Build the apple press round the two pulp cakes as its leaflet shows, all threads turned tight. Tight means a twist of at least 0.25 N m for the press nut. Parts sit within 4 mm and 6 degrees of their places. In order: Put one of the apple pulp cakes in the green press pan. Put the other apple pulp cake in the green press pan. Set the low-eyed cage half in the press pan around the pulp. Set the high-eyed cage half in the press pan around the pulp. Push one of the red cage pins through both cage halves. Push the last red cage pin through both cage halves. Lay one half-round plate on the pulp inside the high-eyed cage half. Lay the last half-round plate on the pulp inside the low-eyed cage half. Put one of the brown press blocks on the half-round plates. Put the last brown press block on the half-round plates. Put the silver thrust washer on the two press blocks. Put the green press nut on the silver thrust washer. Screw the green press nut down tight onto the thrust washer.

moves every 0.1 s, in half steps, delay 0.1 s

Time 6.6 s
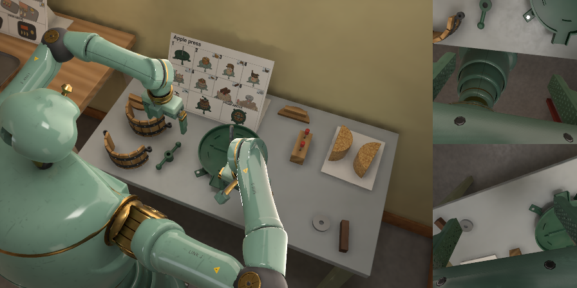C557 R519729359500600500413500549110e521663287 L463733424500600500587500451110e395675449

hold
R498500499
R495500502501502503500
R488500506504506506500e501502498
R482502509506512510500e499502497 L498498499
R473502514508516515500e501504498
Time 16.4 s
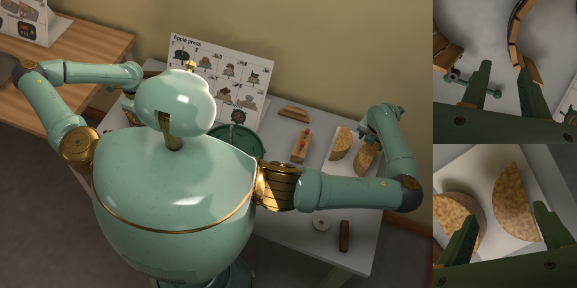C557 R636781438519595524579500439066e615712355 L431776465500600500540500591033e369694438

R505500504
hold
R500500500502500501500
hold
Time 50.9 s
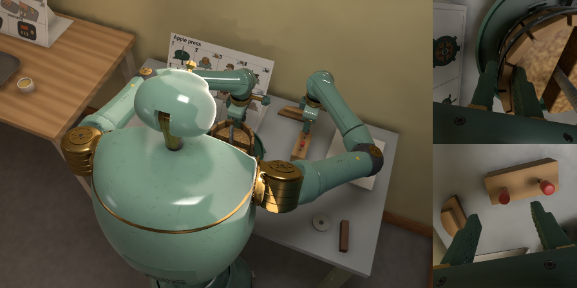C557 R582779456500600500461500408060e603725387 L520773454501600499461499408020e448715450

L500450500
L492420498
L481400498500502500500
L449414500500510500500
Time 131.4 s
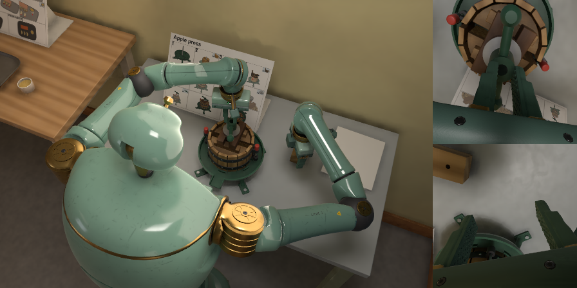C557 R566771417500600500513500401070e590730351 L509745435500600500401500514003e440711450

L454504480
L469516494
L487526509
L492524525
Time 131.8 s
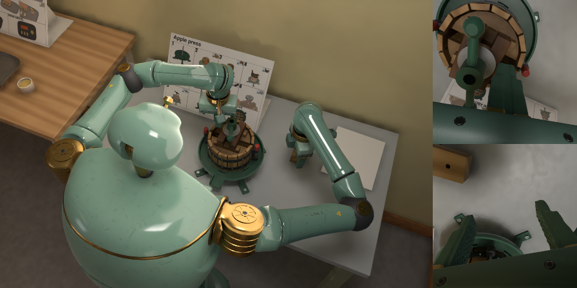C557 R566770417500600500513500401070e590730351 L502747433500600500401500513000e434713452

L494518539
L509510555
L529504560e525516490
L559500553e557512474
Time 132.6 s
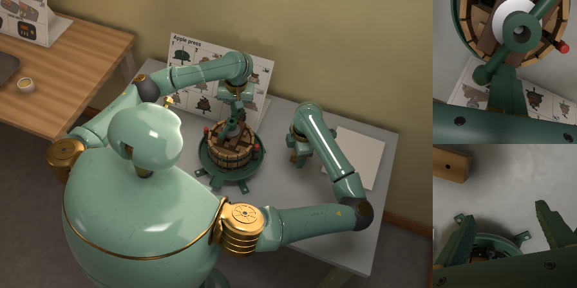C557 R566771417500600500513500401070e590730351 L520751446499600498401499514000e453717441

L521498406
L482496407502500496500
L446498423
L414500457
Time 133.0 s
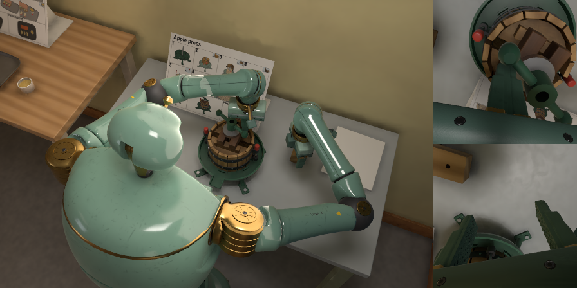C557 R566771417500600500513500401070e590730351 L521751428500600500401500514000e451716443

L402500495
L414500532e420506542
L437500567e433512530
L473500589e462514515
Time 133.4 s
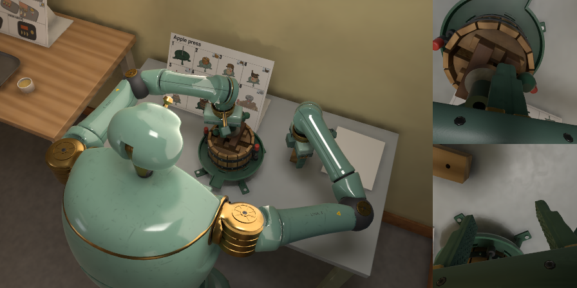C557 R566770417500600500513500401070e590730350 L503751430501600500401501514000e434717452

L509502593e500512500
L547500578e544508481
L579500549
L592502506502500501500
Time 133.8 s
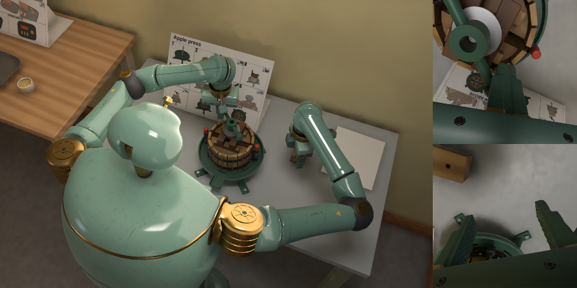C557 R565770417500600500513500401070e590730351 L508752447500600499401500514000e442719448

L586502473
L565500434e557480461
L536496411
L494496406
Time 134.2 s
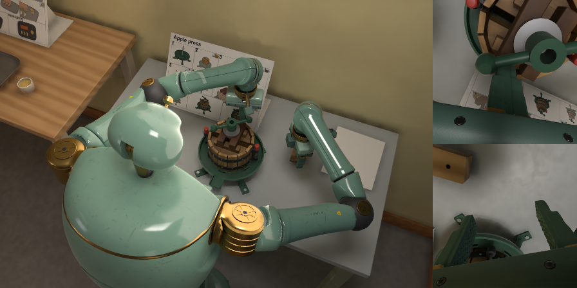C557 R566771417500600500513500401070e590730351 L524752439499600500401499514000e455716440

L459498414
L424500446
L407500482
L409500519
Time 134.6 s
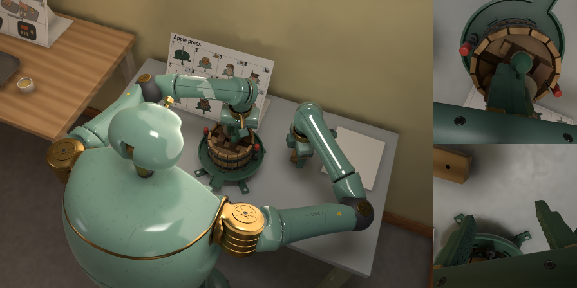C557 R566771417500600500513500401070e590730351 L513752425501600501401500514000e443715448

L425500555e423510536
L458500584e448518522
L495502595
L533500584
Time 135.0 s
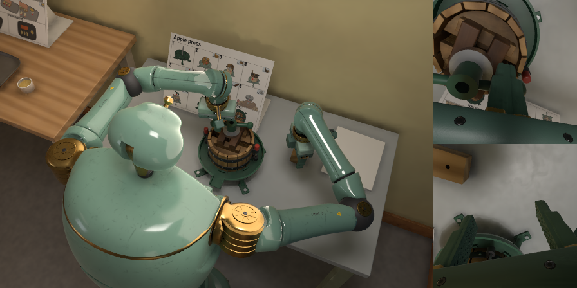C557 R566771417500600500513500401070e590730351 L501752438501600500401501514000e433717453

L568502561
L590502525
L591502490
L575500449
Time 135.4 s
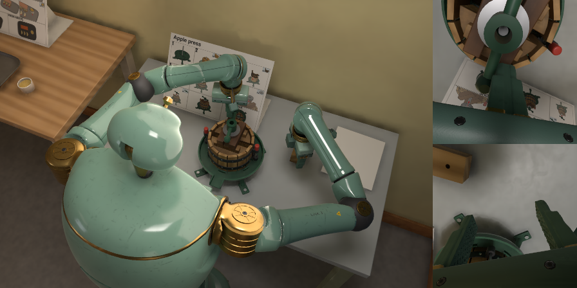C557 R566771417500600500513500401070e590730351 L517753448499600499401499514000e449717444

L549498417
L510498405e511504492
L474498410
L438500435
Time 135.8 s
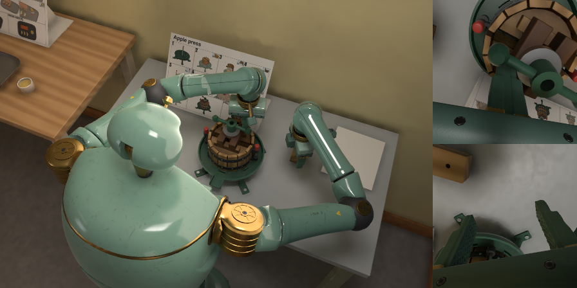C557 R566771417500600500513500401070e590730351 L523753430500600500401500514000e453717442

L413500465
L404500505
L415500539
L444500575e436512527
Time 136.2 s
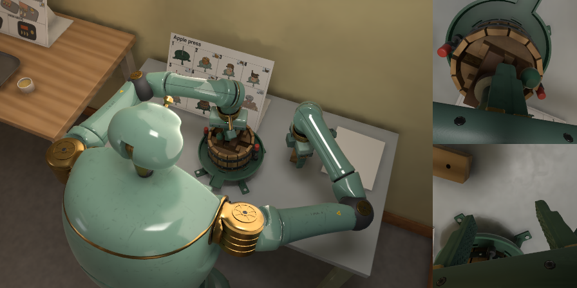C557 R566770417500600500513500401070e590730351 L505753427501600501401501514000e436716452

L479500594e468518511
L519502591
L555502575
L583502540
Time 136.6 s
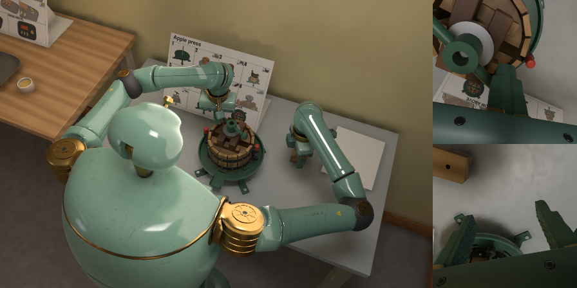C557 R565770417500600500513500401070e590730351 L505753446500600499401500514000e438719451

L594502503
L582500464
L560500429
L523498411
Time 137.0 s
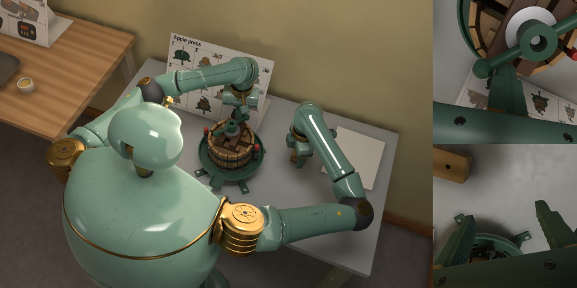C557 R566771417500600500513500401070e590730351 L523754443499600499401499514000e454718440

L485498411e489504508
L459500434
L444500460
L449498482
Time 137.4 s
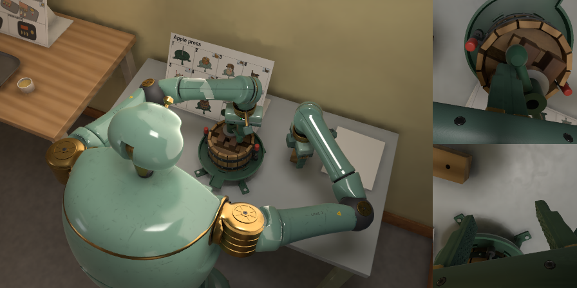C557 R566771417500600500513500401070e590730351 L518754427500600500401500514000e449718444

L462498495
L479498499
hold
hold
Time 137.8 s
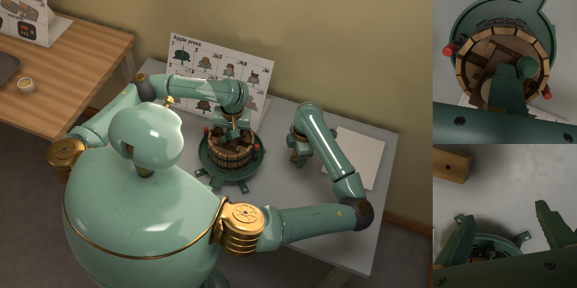C557 R566771417500600500513500401070e590730351 L512754426501600500401500514000e445718447

hold
hold
hold
L497500501
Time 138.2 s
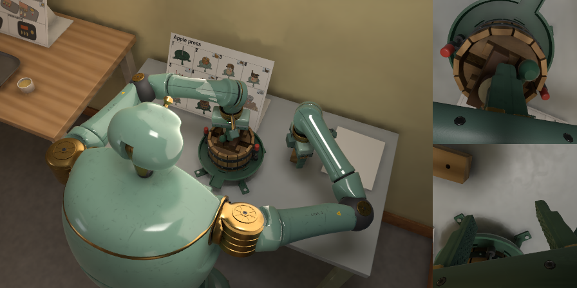C557 R566771417500600500513500401070e590730351 L512754425500600500401500514000e444717447

L496500500
L491500500
L488500501
L488498503
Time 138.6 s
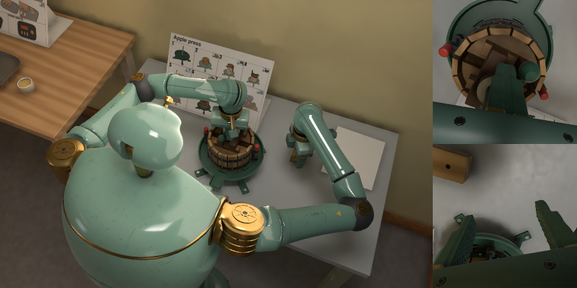C557 R566771417500600500513500401070e590730351 L510754426500600500401500514000e443717448

L488498503
L488500503
L489500504
L489500504
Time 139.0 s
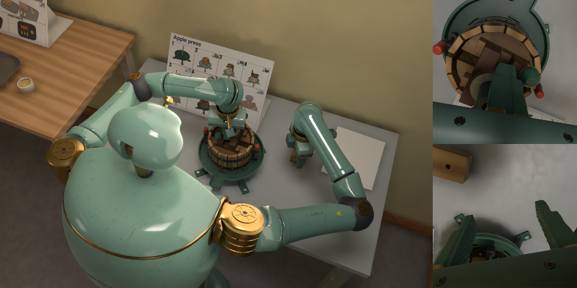C557 R566771417500600500513500401070e590730351 L508754426500600500401500514000e441717449

L489498504
L488498506
L488500506
L490500506
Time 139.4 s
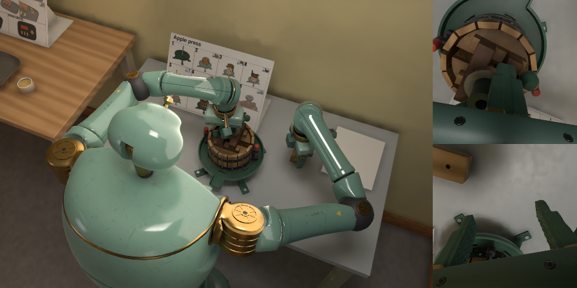C557 R566771417500600500513500401070e590730351 L506754428500600500401500514000e439717450

L490500506
L489500510
L486500511
L496498500500500500500
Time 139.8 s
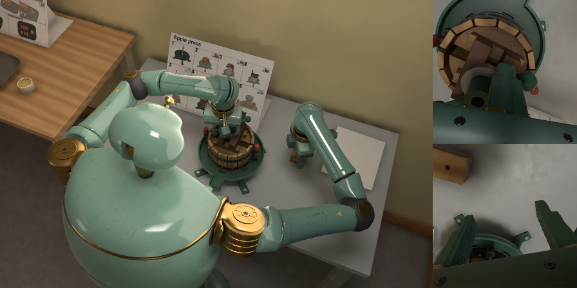C557 R566771417500600500513500401070e590730350 L506754428500600499401501514000e438718451

hold
hold
hold
hold
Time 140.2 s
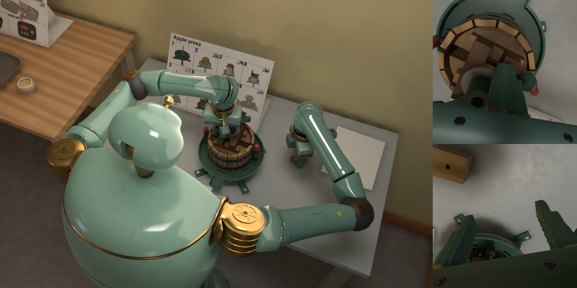C557 R566771417500600500513500401070e590730351 L506754428501600499401501514000e438718451

hold
L490500502503498504500
L488500503505498504500
L488498506
L488498506
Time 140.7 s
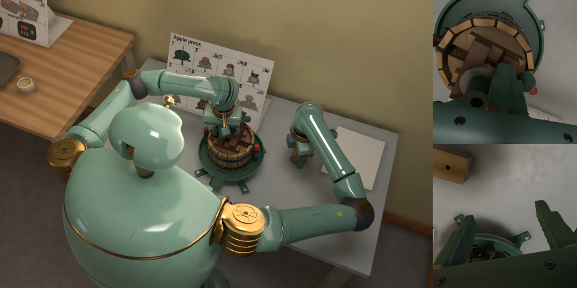C557 R566771417500600500513500401070e590730351 L505754428500600500401500514000e438717451

L488498506
hold
hold
L498496495
L509488486
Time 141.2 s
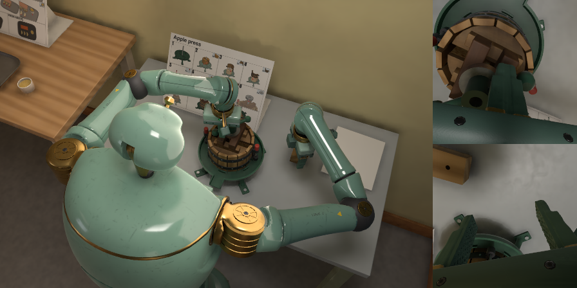C557 R566771417500600500513500401070e590730351 L505754428500600500401500514000e438717450

L514468485
L516452490
L512450494
L506454496
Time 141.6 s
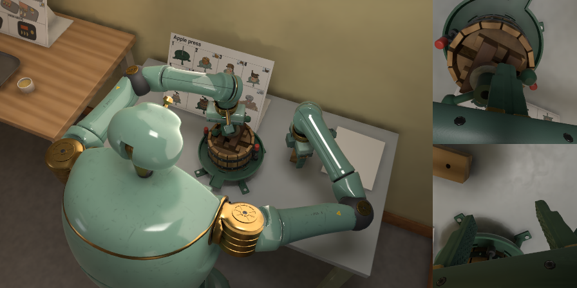C557 R566771417500600500513500401070e590730351 L508746426499600501401499513000e442708448

L501472498
hold
hold
hold
hold
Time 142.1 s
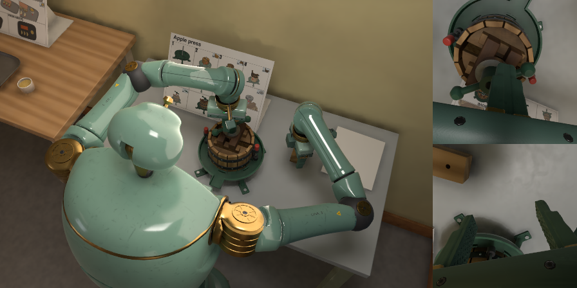C557 R566771417500600500513500401070e590730351 L508742426499600501401499513000e442705448

L479480512500500500540
L456462528500500500540
L433470543500500500540e433490528
L417486553500500500536
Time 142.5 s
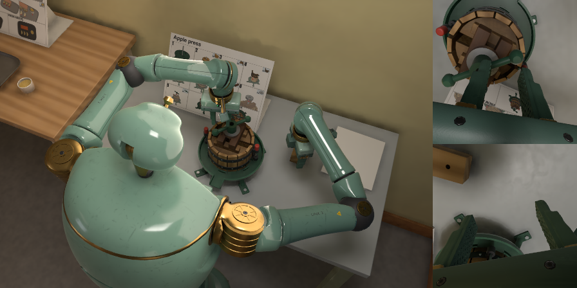C557 R566771417500600500513500401070e590730351 L500737431499600501401499513043e434702452

L410496559
L410496559e404490521
L412496555e403490513
L416496551
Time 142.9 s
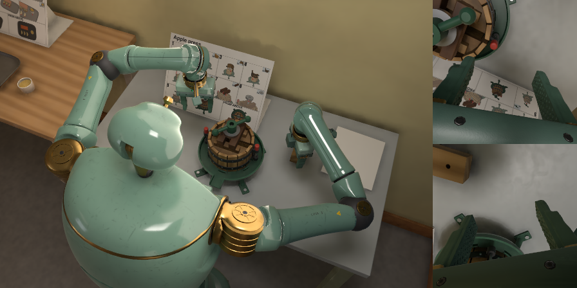C557 R566770417500600500513500401070e590730351 L481736444500600501401500513070e413702457

L434498541
L455500529
L477500516
L492498503
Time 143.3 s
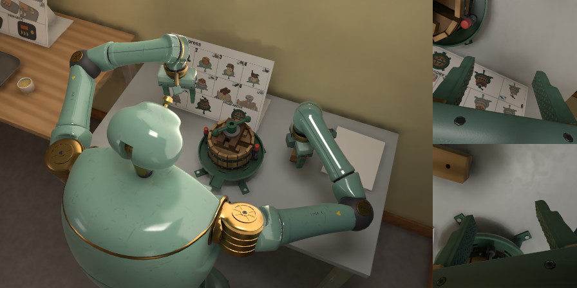C557 R566771417500600500513500401070e590730351 L471736451499600501401499513070e402703458

hold
hold
hold
hold
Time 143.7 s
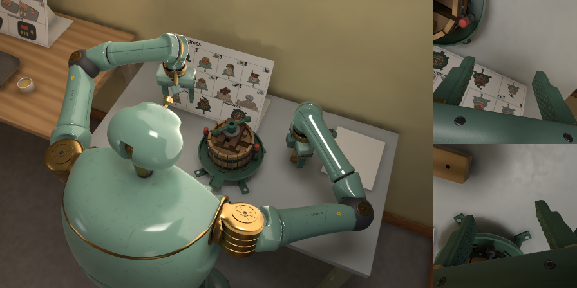C557 R566771417500600500513500401070e590730351 L470736451499600501401499513070e402703457

hold
hold
hold
hold
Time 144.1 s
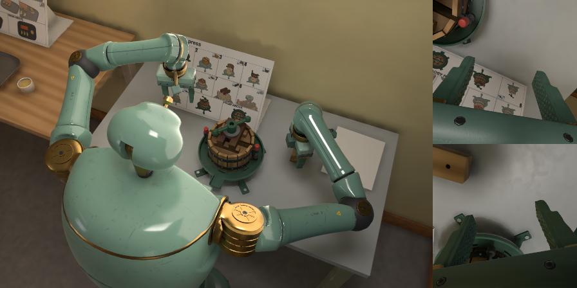C557 R566771417500600500513500401070e590730351 L470736451499600501401499513070e402703457

hold
hold
hold
hold
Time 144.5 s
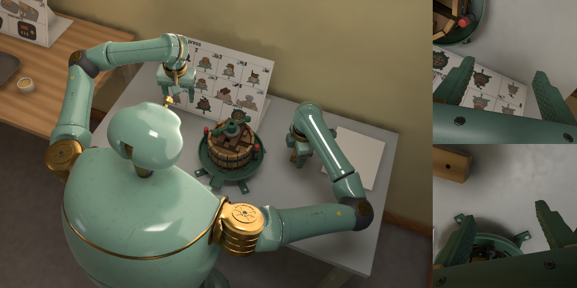C557 R566771417500600500513500401070e590730351 L470736451499600501401499513070e402703457

done
